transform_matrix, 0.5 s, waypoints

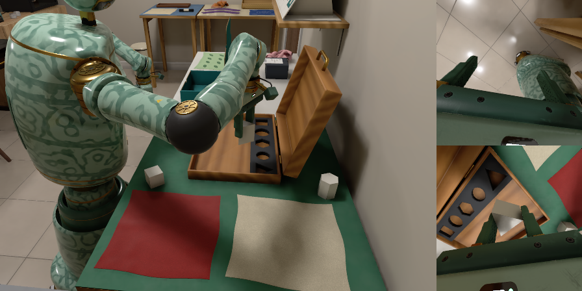R 452 -333 934, 0 -1 -100, -87 -50 1, 42. L 310 363 714, 0 0 -100, 0 -100 0, 110. Base. Camera 110 -954 1360, 32 76 -56, 92 -40 -1
right matrix: 0.500 -0.866 -0.003 0.452 -0.866 -0.500 -0.013 -0.333 0.010 0.010 -1.000 0.934; gripper: 0.042
left matrix: 1.000 0.000 -0.004 0.310 0.000 -1.000 -0.005 0.363 -0.004 0.005 -1.000 0.714; gripper: 0.110
base: 0.000 0.000 0.000

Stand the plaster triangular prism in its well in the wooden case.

right matrix: 0.498 -0.867 -0.005 0.493 -0.867 -0.498 -0.012 -0.366 0.008 0.011 -1.000 0.868; gripper: 0.037
left matrix: 1.000 0.001 -0.001 0.310 0.001 -1.000 0.001 0.363 -0.001 -0.001 -1.000 0.714
